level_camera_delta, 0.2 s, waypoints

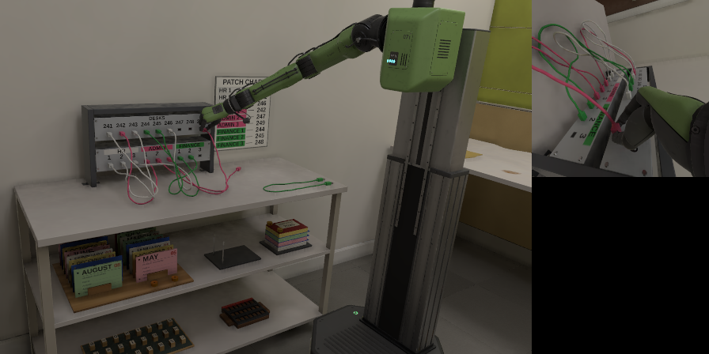R -232 389 1869, -44 70 56, -82 -6 -57, 4, tips 14 32 124, 17 56 127, 7 45 62, -10 43 56. Base. Camera 1352, 2 30 95, 100 -7 0

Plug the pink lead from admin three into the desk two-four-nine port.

R499499503498502501496t503521492i503476490m500499501r500500500 B500500500
